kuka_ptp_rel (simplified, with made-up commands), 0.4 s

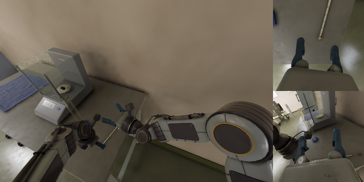R joints 139 7 13 113 -30 47 -40, 524 -63 1111, 88 47 -9, 47 -88 0, 72. L joints 128 -13 11 71 -10 -48 -36, 496 43 981, 9 -16 -98, -88 -48 0, 72. Torso joints 482. Base. Camera 232 -37 1527, 62 -32 -72, -46 -89 0

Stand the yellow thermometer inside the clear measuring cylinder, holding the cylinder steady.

R: PTP_REL {A1 0.08, A2 0.04, A3 -0.07, A4 0.08, A5 -0.09, A6 -0.03, A7 -0.05}
L: PTP_REL {A1 -0.99, A2 -0.54, A3 -0.01, A4 0.27, A5 0.43, A6 1.40, A7 0.42}
L: GRIP(32.0)
